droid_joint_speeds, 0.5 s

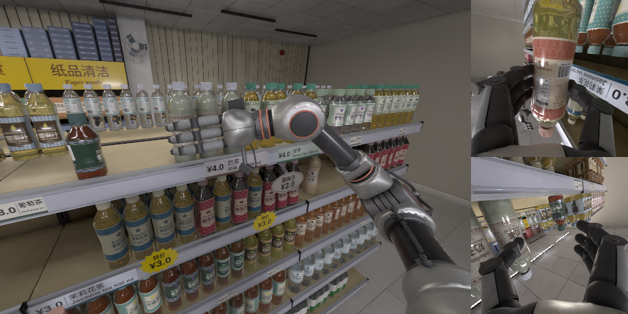R joints 80 56 -40 114 -87 53 108, 533 -140 1548, 60 77 -20, -76 63 16, 85, tips 0 -52 145, 23 51 147, 0 51 146, -23 51 146. L joints 13 60 -44 114 -36 26 -7, 486 154 1145, 36 -92 -16, 93 37 0, 49, tips 0 36 145, 23 -30 146, 0 -31 146, -23 -32 146. Torso joints 879. Base. Camera 133 -44 1649, 83 -44 -35, -47 -88 0

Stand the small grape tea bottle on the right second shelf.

[0.45, -0.65, -0.44, -0.06, -0.87, 0.49, 0.74, 0.32, 0.000, 0.000, 0.000, 0.000, 0.000, 0.000, 0.000, 0.000, 0.000, 0.000, 0.000, 0.000, 0.00, 0.00, 0.00, 0.00, 0.00, 0.00, 0.00, 0.73, 0.000, 0.000, 0.000, 0.000, 0.000, 0.000, 0.000, 0.000, 0.000, 0.000, 0.000, 0.000, 0.000, 0.000, 0.000, 0.000]
